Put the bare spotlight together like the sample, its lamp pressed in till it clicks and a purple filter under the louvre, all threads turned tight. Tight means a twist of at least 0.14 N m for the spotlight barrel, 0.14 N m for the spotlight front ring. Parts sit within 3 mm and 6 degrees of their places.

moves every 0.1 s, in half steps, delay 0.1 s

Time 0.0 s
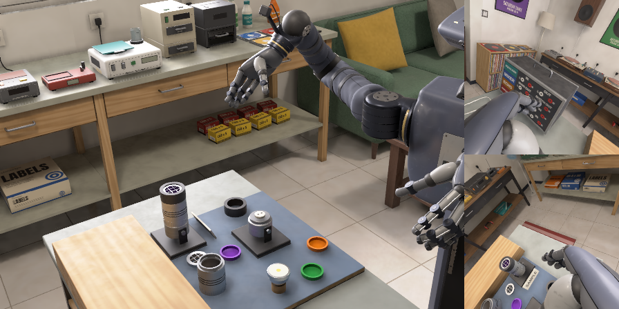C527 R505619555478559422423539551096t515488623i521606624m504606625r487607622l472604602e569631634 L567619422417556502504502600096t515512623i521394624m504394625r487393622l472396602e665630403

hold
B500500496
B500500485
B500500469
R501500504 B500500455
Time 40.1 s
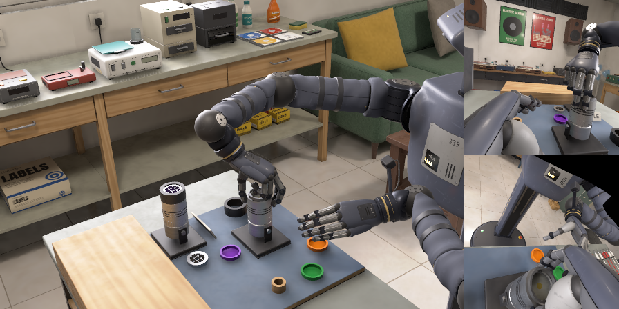C527 R510670513500600501598500478056t515510624i524581626m506580625r490540566l478539559e526626578 L543676497428557539566541563096t515512623i521394624m504394625r487393622l472396602e602661415

R501500504500602500500t503527496i499488498m499489497
R503498504498604500500r500500497
R504498501498604500500t504526495i499485498m500486497r500500497l501501498e529484597
R504498501498604500500l501501498
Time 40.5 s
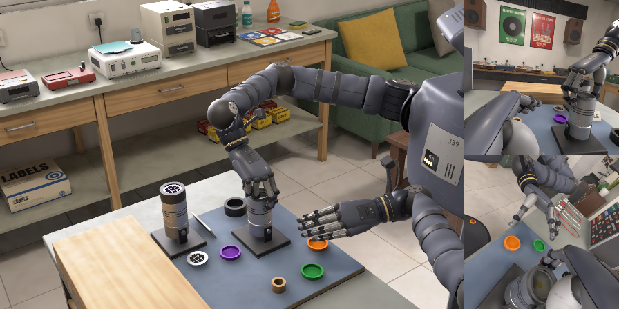C527 R510670513500600501547501412052t513513624i524580625m506579625r490540562l479540556e530624602 L542676497428557539567541563096t515512623i521394624m504394625r487393622l472396602e602661415

R504498501498596500500t505527495r500500497l500500498e533462565
R504498501498588500500l500500498e529452540
R506498499498582500500r500501497l500500498
R506498499498578500500e522446510
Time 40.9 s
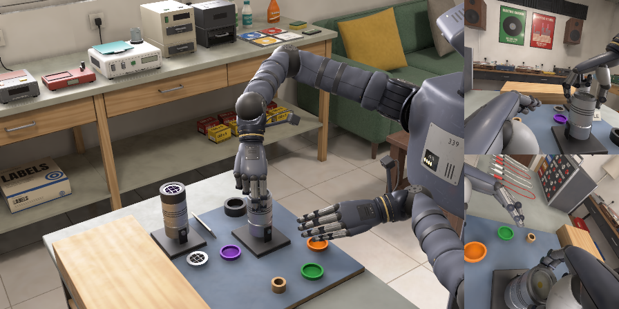C527 R510670513500600501480501402052t513513624i524580625m506579625r490540559l479540553e536615612 L543676497428557539566541563096t515512623i521394624m504394625r487393622l472396602e602661415

R506498499500576500500t506527495r500501498l500501498
R506498499500576500500e506470487
R506500499500576500500e491502481
R506500497500578500500r500501499l500501499e482506467
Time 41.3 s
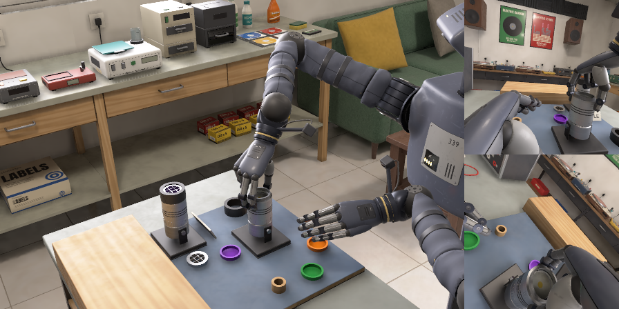C527 R510670513500600500435501424052t513513624i524580625m506580625r490541557l478541551e538608611 L543676497428557539566541563096t515512623i521394624m504394625r487393622l472396602e602661415

R506498497500590500500
R505498495500600502500
R505500495500604502500
R505500495500604500500e490470396
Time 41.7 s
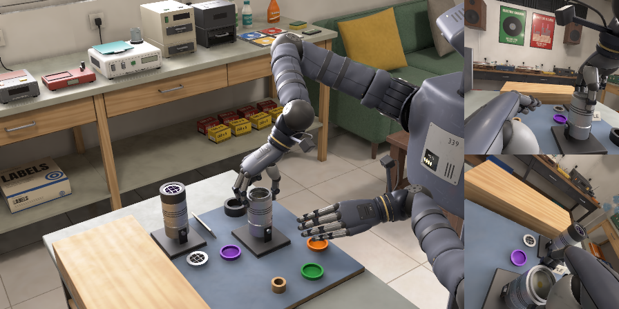C527 R510670514500600499400500494052t513513624i524580625m506580625r490542556l478542551e534605595 L543676498428557539566541563096t515512623i521394624m504394625r487393622l472396602e602661415

R503500495502604500500e499466391
R503498493502604502500
R503498493502606502500t506527495i498485498m499486497r499501499e500498405
R501500494502606500500e511490409
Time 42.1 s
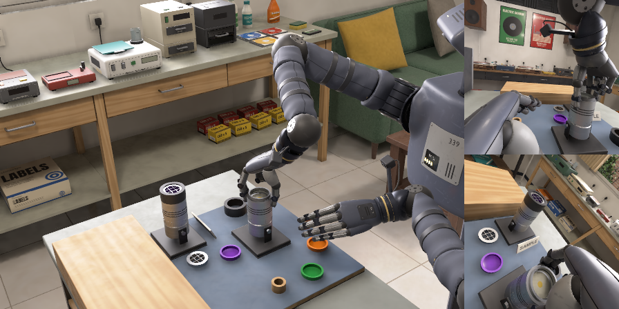C527 R510670514500600499420500560052t514513624i524581625m506580625r490542556l478542551e534601579 L543676498428557539566541563096t515512623i521394624m504394625r487393622l472396602e602661415

R501500496502604500500e516486418
R499498496500600500500
R499498496500582500500e501516457
R497500496500562500500
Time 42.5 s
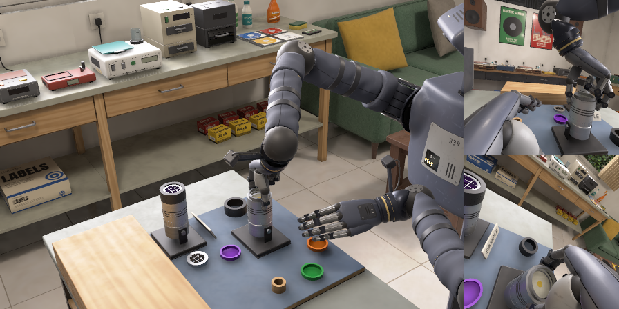C527 R511670513500600500489500599052t516513624i523581625m505579625r490543556l478542551e536601560 L543676497428557539566541563096t515512623i521394624m504394625r487393622l472396602e602661415

R497500496500554502500e500510476
R500500498502548500500t503526495i499484498e517484467
R498500498500530500500e521474470
R498498498500512500500
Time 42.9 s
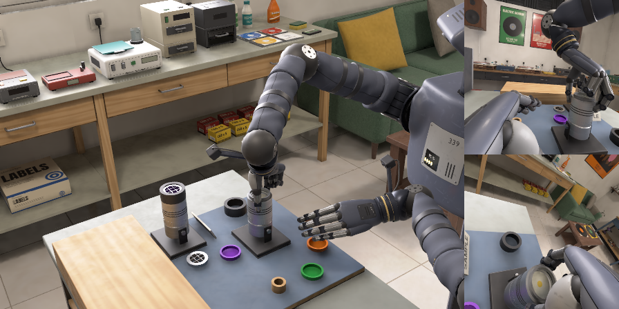C527 R511670513500600500522500598052t516513624i523581625m505579625r490543556l478542551e538599555 L543676497428557539566541563096t515512623i521394624m504394625r487393622l472396602e602661415

hold
hold
R498498498t501521497i499487499m501489498
R498496498t500508499i500495499m500496499
Rt500499500i500501500m500501500
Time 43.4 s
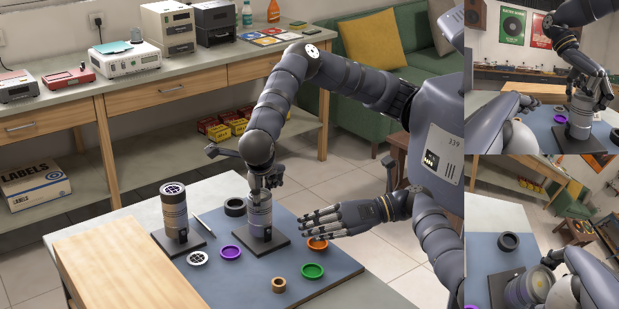C527 R511670513500600500524500597053t515513624i523581626m506580626r490543556l478542551e538599555 L543676497428557539566541563096t515512623i521394624m504394625r487393622l472396602e602661415

R498496498500496500500t501498500i500502500m500502500
R500496498500480500500t501497500i500503500m500502500
R500498500500460502500t501496500i500503500m500503500
R500500500500434500500t500494500i500506500m500506500r500499502l500499501e511472518
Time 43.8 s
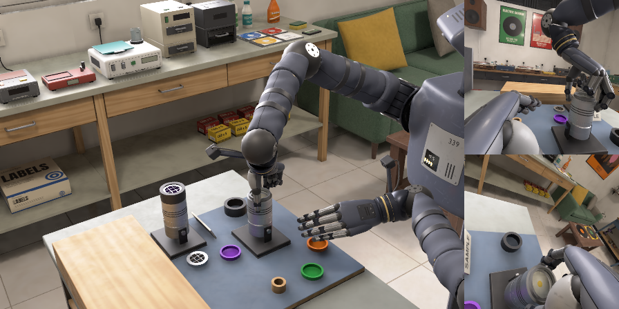C527 R510670513500600500508500600059t516510624i523585625m505583626r490543556l478542551e539598556 L543676497428557539566541563096t515512623i521394624m504394625r487393622l472396602e602661415

R500500500500410500500i500504500m501506499r500498506l501498505
R502500502500402500500t499498500i500501500m501503500r500499505l500498504e501478553
R502498502500400500500r500499503l501498506e491492566
R500498502500400500500m500499500r501498504
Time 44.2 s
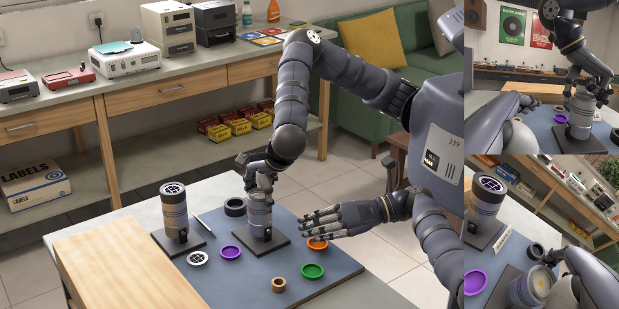C527 R510670513500600500440500580068t515506624i523588625m506588625r490541561l478540555e539593566 L543676497428557539566541563096t515512623i521394624m504394625r487393622l472396602e602661415

R500500500500402500500l501500504
R500500500500402500500r500499503l501500502e500496585
R500500500500400500500l500500501
R500500502498400500500r500501501e503516601
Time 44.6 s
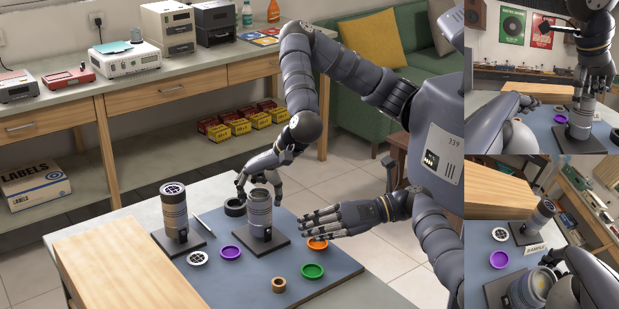C527 R510670513500600501401500515067t515506624i523588626m506587625r490539565l479539559e538593585 L543676497428557539566541563096t515512623i521394624m504394625r487393622l472396602e602661415

R500500502498402498500r500501501
R500500502500404498500r500501501
R498500502500406500500e506540582
R498500502498414500500
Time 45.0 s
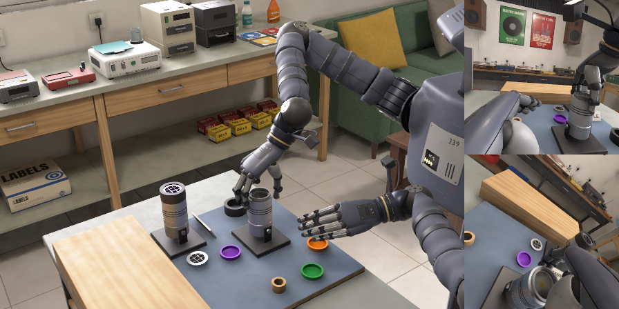C527 R511670513500600501418500443067t515506624i523588626m506587625r490540566l478539559e539600605 L543676498428557539566541563096t515512623i521394624m504394625r487393622l472396602e602661415

R498500500498422498500
R496500501500426498500
R496502501500428498500e484566523
R498502500498428498500e476586512
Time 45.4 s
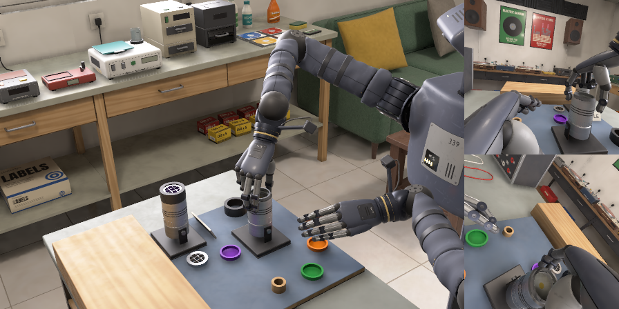C527 R511669513500600501463501407067t515506624i523588626m506587625r490540566l478539559e538611612 L543676497428557539566541563096t515512623i521394624m504394625r487393622l472396602e602661415

R496502503500424498500
R498500502500418500500
R500500498500412500500
R500502498500404500500
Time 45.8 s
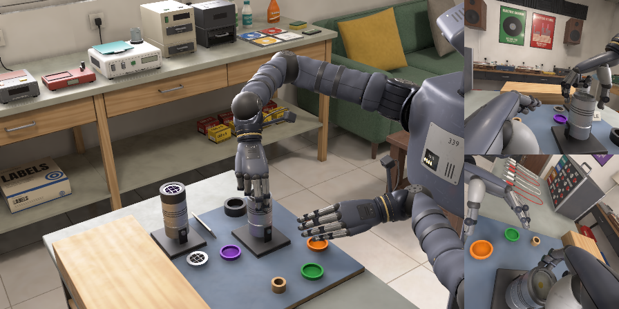C527 R510669513500600501524501403067t515506624i523588626m506587625r490540566l478539559e532623608 L543676498428557539566541563096t515512623i521394624m504394625r487393622l472396602e602661415

R500502498500400500500e470520422
R500500498500400500500
R500498498500400500500
R502500498502400500500e484502397
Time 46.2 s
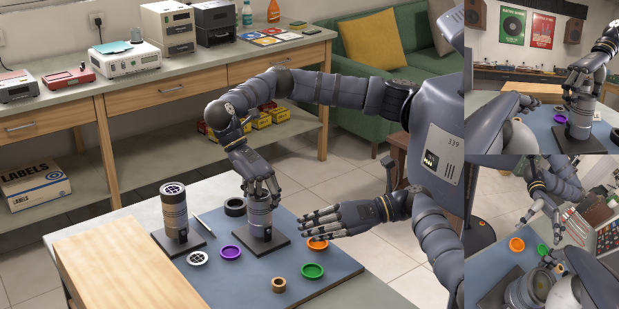C527 R510669513501600499584499446067t515506624i523588626m506587625r490540566l478539559e527628590 L543676497428557539566541563096t515512623i521394624m504394625r487393622l472396602e602661415

R500502498502412502500
R500500500502450502500
hold
R498500502502498502500
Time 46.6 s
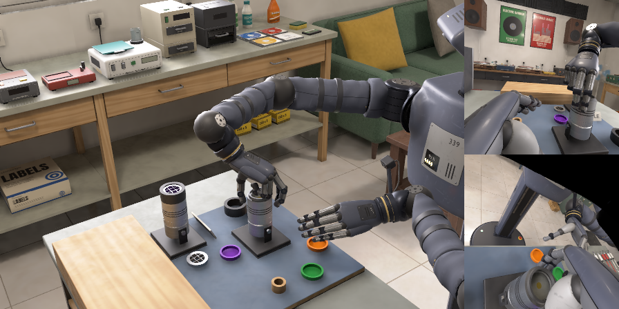C527 R510669513501600500599499485067t515506624i523588626m506587625r490540566l478539559e526628578 L543676497428557539566541563096t515512623i521394624m504394625r487393622l472396602e602661415

hold
hold
Rt500506500i500495500m500494500
R500502500t500513500i500489500m500488500
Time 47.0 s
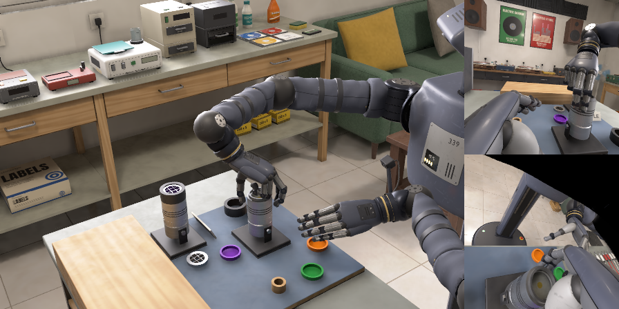C527 R510670513500600501599500485065t515507624i523587626m506586625r490540566l478539559e526628578 L543676497428557539566541563096t515512623i521394624m504394625r487393622l472396602e602661415

R500502502i500489500m500488500
R500502502500508500500t500499500m500494500
R500500502500544500500t501514499m500496499r500500499l501500499e501498542
R500502502500584500500t503530495i499489499m500489497r500500497l501500498
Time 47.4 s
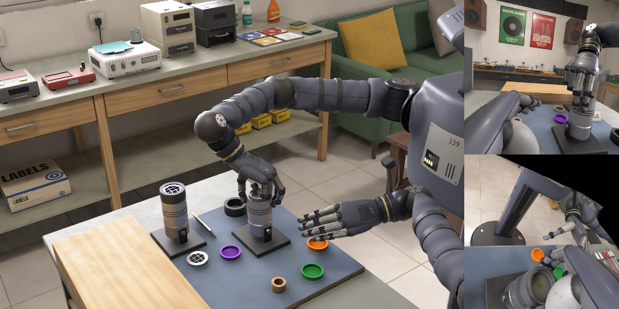C527 R510670513500600501598500478055t514510624i524580626m506579626r490540566l478539559e526628578 L543676497428557539566541563096t515512623i521394624m504394625r487393622l472396602e602661415

R498502502500602500500t504542489i498484497m500485495l501500497e515494601
R500500502500604500500t505540489i498483497m500484495r500500497
R502500502498604500500t505541488i498479496m499480494r500500497l501500497e529484599
R504500501498604500500t506540489r500500497
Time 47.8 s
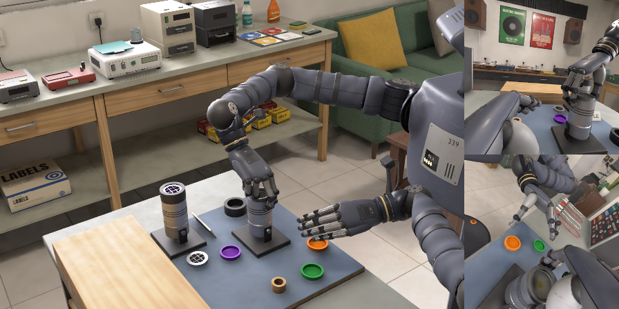C527 R510670513500600501547501412051t513514624i524581626m506580625r490540562l479539556e530625602 L543676497428557539567541563096t515512623i521394624m504394625r487393622l472396602e602661415

R504500501498596500500r500500497l500500498e531466564
R504500499498588500500m500480494r500500497l500500498
R504500499500582500500e525450528
R504500499500576500500
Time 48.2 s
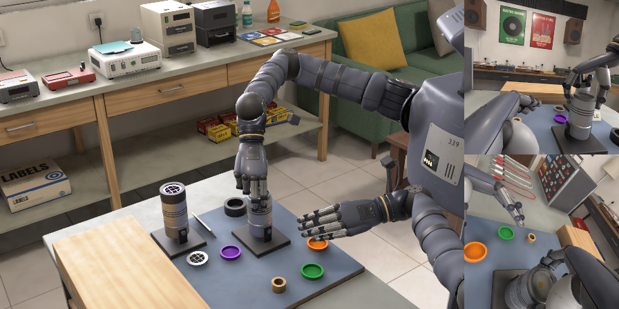C527 R510670513500600501481501402051t513514624i524581626m505579625r491540558l479539553e536616613 L543676498428557539566541563096t515512623i521394624m504394625r487393622l472396602e602661415

R504500499498574500500t507540488r499501498l500501499
R506500499498576500500
R506500497500578500500e494484477
R506500497500580500500r500502499l500501499
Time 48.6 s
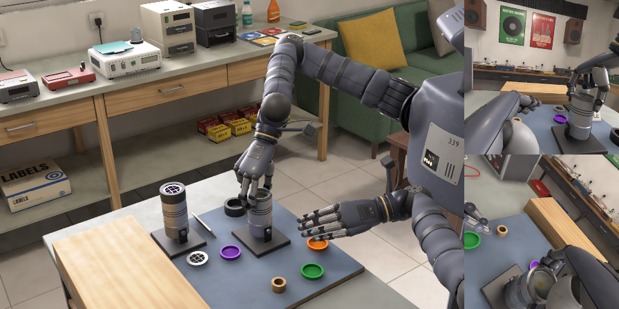C527 R510670514501600500436500423051t514514624i524581626m505580625r490540557l479540552e538610612 L542676498428557539566541563096t515512623i521394624m504394625r487393622l472396602e602661415

R506500497500588500500
R503500495502598500500e486462417
R503500495502604502500
R503500495502604502500e492466394
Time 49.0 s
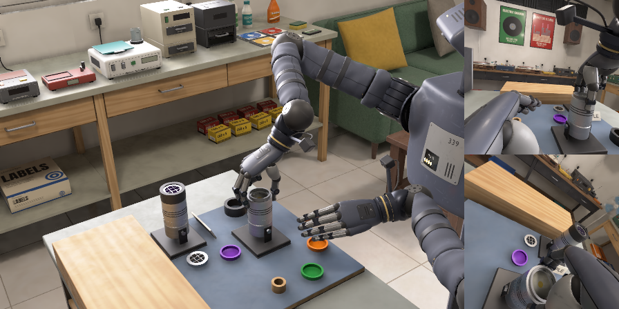C527 R510670514501600500400501493051t514514624i524581626m505579625r490542556l478541551e534604595 L543676498428557539566541563096t515512623i521394624m504394625r487393622l472396602e602661415

R503500495500604502500
R501500496500604502500
R501500496502604500500e498500407
R501500496502606500500e509492409
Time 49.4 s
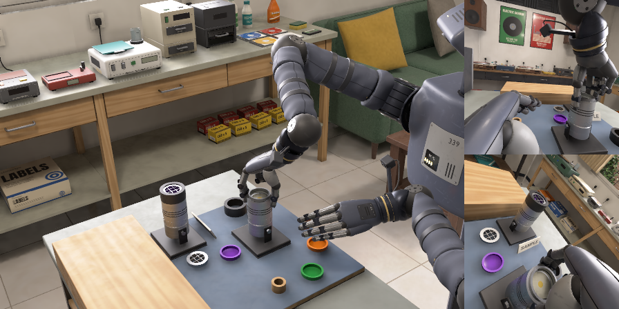C527 R510670513500600499425501566051t515514624i524581626m505579625r490542556l478541551e534601574 L543676498428557539566541563096t515512623i521394624m504394625r487393622l472396602e602661415

R499500496502606500500e516486416
R499500496502600500500
R499500496500580502500t505538489i497478496r500501499l500501500
R500500498500560500500e500514474
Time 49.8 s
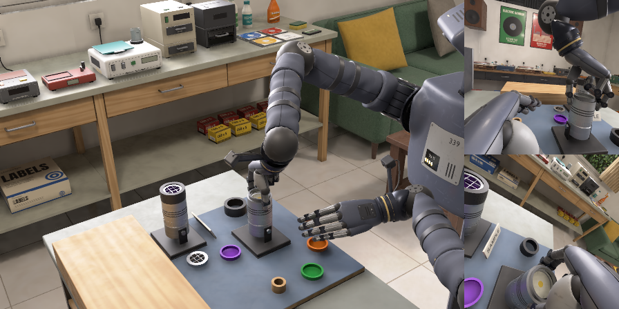C527 R510670513500600500487500599051t513514624i524581626m506580625r490542556l478541551e535602561 L543676497428557539566541563096t515512623i521394624m504394625r487393622l472396602e602661415

R500500498500552500500
R502500498502550500500t509538489e511494472
R502500498500534500500e518478473
R502500498500516500500t515537490i497480496
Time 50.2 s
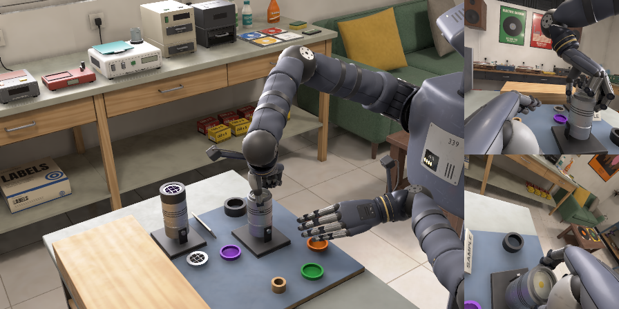C527 R510670513500600500519500598050t506515623i525580626m507581625r490543556l478542551e537600556 L543676497428557539566541563096t515512623i521394624m504394625r487393622l472396602e602661415

Rt518536490
hold
Rt519536491i496481497m499480495
Rt520536490i496481496 Lm500503500
Rt520536490 Li498500500m500520498r500513502l500503502
Rt520536490m498480494 Li496500500m500547483r500540494l502524507
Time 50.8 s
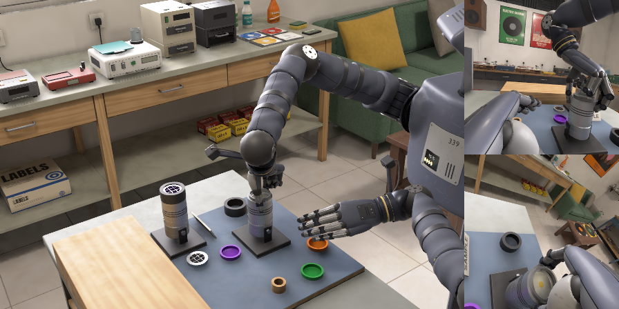C527 R510670513500600501520499598051t508515624i525580625m508581625r490543556l478542551e537600555 L543676498428557539566541563096t515512623i521394624m504396625r487393622l472396602e602661415

Li495500500m502556459r502561468l506556494
Rt521536489 Lm502539454r503551450l507561465
Li498500500m502515467r502524453l504538454
Rt522537489 Lr501505474l501510464
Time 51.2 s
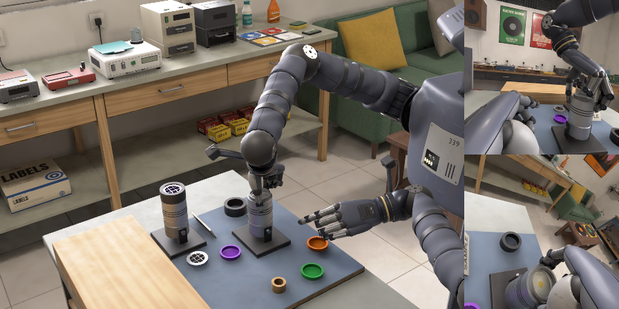C527 R510670513500600500519500598051t510514624i525580625m507580625r490543556l478542551e537600555 L543676498428557539566541563072t515512623i516396624m506455582r490459583l478460585e602661415

Ll500499488
Ll501500497
Ri496479496 Ll501500498
Rt513535491i497481496m499483495 Lt500498500i500501500l501499497
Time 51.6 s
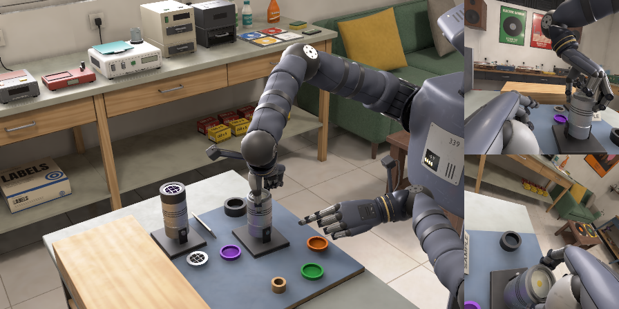C527 R511670513500600500519500598051t515514624i524580625m506579625r490543556l478542551e537600555 L543676497428557539566541563072t515512623i516395624m506456575r490460567l479462562e602661415

R496500503500500500500t507516498i498491499m499492498 Lt500490501i500509501l500499498
R498502502500494500500t500499500i500501500m500501500 Lt500487501i500512501
R498502502500496500500t500498500i500502500m500502500 Lt500492501
Rt500498500i500503500m501503500 Lt500493500i500507500
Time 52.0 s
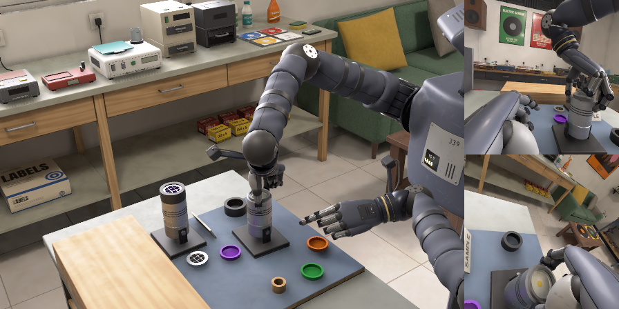C527 R511670513500600500515500599054t514512624i524582625m506580625r490543556l478542551e537600556 L543676497428557539566541563056t515501624i516405625m506456575r490460567l479461560e602661415

R498502500t501497500i500504500m500504500 Lt500494501i500506501m500500499r500500499
Rt501490499i500509500m500509500r500499502l500499501 Lt500499500i500502500
R500480500500504500500t501484499i500516500m500516500r500498506l501498505 L486490498499504496500t500499500
R500452500502508502500t500488500i500511500m500512500r500499505l500499504e514478498 L465476498503510491500
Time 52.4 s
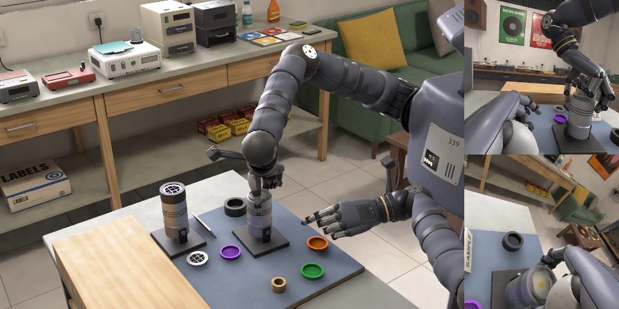C527 R510670513500600500516500599068t515505624i524589625m506587625r490542557l478541552e538600556 L542676498429558540567540562049t515497625i516411625m506456574r490460566l478461560e602660414

R501442504503494508500t500494500i499505500r500499503l501498504e521464503 L438474494506518487500m500500501
R502446512506474513500t500500501r500498504l501498503e523456514 L413484491507522481500e510446476
R502458522507460517500l501499503e522452531 L399494489506524479500e504448485
R500472535506454521500l500500503e522452547 L395502490506526479500e493454497
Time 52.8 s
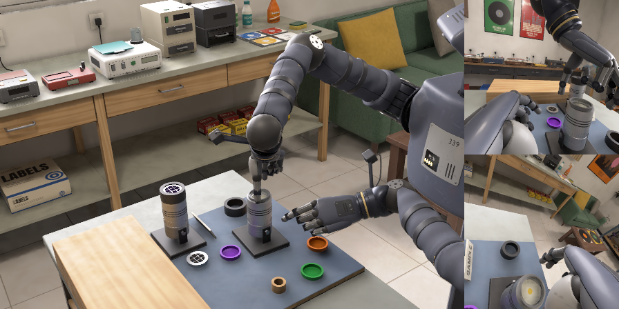C527 R510658515493600503506498600086t515496624i523597626m506597625r490540563l479538557e542590559 L527672496442564551579529554049t515496624i516409625m506456575r490460566l478461560e603649410

R499482543504452524500r500500502l500500501e521456561 L397514489506524479500e483460507
R500486545502452522500l500500501e520460570 L399520489505524479500e471458519
R500490545500454522500r500501501 L405530490505524481500e464458528
R500492545497456521500r500501501 L415538492505522481500
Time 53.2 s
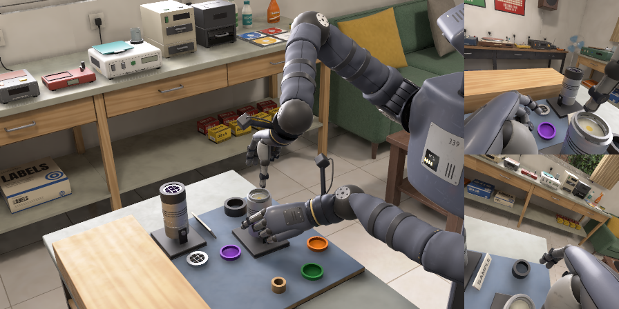C527 R509655522477597500474494596086t515497625i523597626m506597625r490539565l479539559e546583570 L508675495461569562590515540049t515496624i516409625m506456575r490460566l478461560e599642412

R499494543497456519500 L430544494503520483500
R498494547495454521500e510510604 L452546494502516486500
R498494549492452522500e500540628 L473538495500510490500
R498494549489452520500e496566645 L487518498
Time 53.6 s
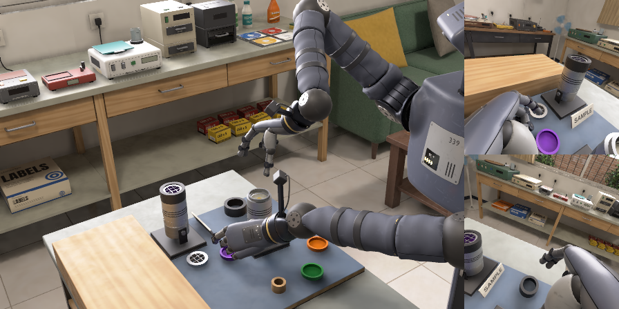C527 R508653532464592487443490582086t515497625i523597626m506597625r490540566l479539559e548580590 L493685493480570569597501526049t515496624i516409625m506456575r490460566l478461560e590633421

R498494549487452518500e506590653
R498496549485452519500e523616658
R495496552483452519500e549636656
R493494552482452515500
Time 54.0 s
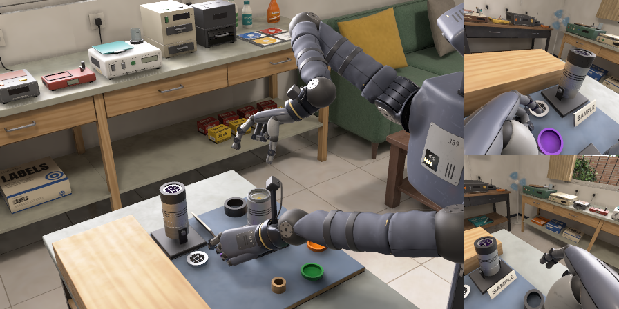C527 R507651543461583460416486553086t515497625i523597626m506597625r490540566l479539559e553608632 L492687493483570569597500525049t515496624i516409625m506456575r490460566l478461560e589632423

R494492546482456513500
R496492535484466511500
R498494523489478508500
R498498511496490503500
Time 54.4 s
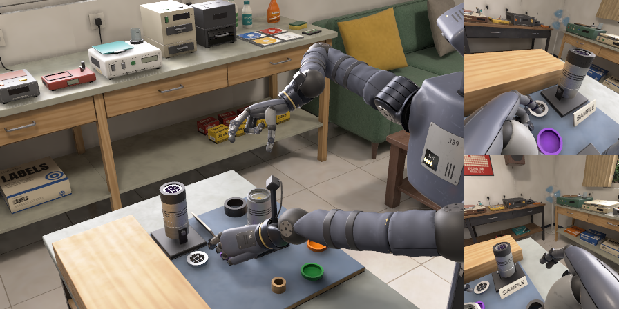C527 R506649551469573439406483528086t515497625i523597626m506597625r490540566l479539559e569633651 L492687493483571569597500525049t515496624i516409625m506456575r490460566l478461560e589632423

hold
hold
hold
hold
hold
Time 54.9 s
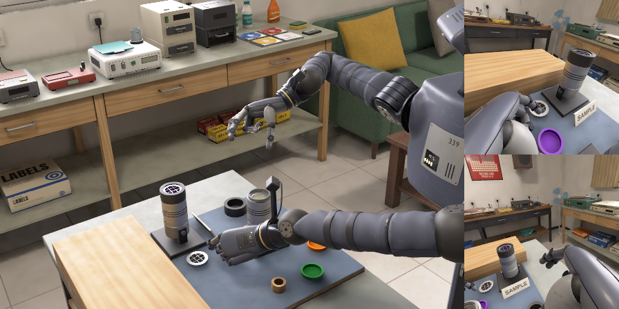C527 R506649552470573438405482525086t515497625i523597626m506597625r490540566l479539559e570634651 L492687493483571569597500525049t515496624i516409625m506456575r490460566l478461560e589632423

R500500502
hold
hold
hold
L499512508t500496500i500505500
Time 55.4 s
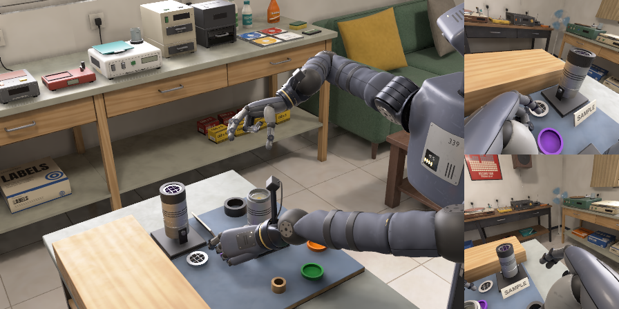C527 R506649552470573438405482526086t515497625i523597626m506597625r490540566l479539559e570635651 L492687493483571569597500525049t515496624i516409625m506456575r490460566l478461560e589632423

L497526517500502502500e488510514
L495532519t500498500m500500499e488520514
L496532515t500489500i500512500m500500498r500499498l501500498e491524510
L500528510t500498500i500501500m500501500r500499500l501500500e493520509
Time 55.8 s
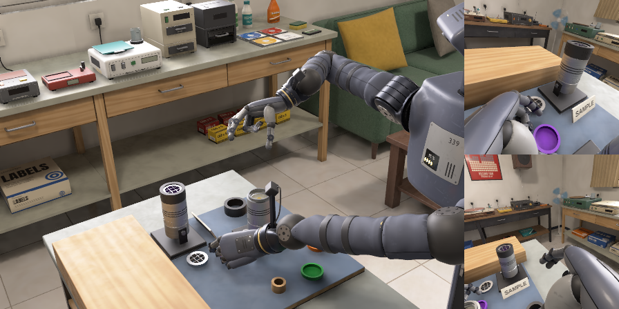C527 R506650552470573438405482526086t515497625i523597626m506597625r490540566l479539559e570635651 L491694497483570569597501524040t515492625i516416625m506456574r490460565l479461559e586636426

L499520504r500500501e497518505
L500510500t500504500m500500501l500500501
hold
Lt499503500
